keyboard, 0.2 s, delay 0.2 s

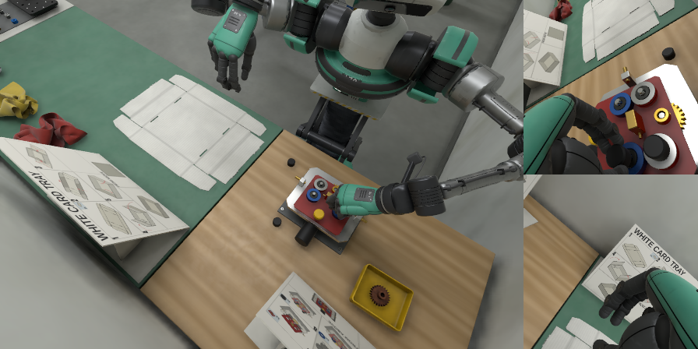R -38 407 464, 0 100 0, -54 0 -84, 23, tips 15 28 124, 24 66 126, 6 66 125, -10 40 66, -21 39 60. L 232 640 261, 1 100 -1, 92 -1 -39, 18, tips 15 -28 124, 24 -62 126, 6 -62 125, -10 -42 56, -22 -42 51. Base. Camera 766, 2 87 49, 100 -3 0

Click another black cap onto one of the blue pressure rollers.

L> d1 f1 x15
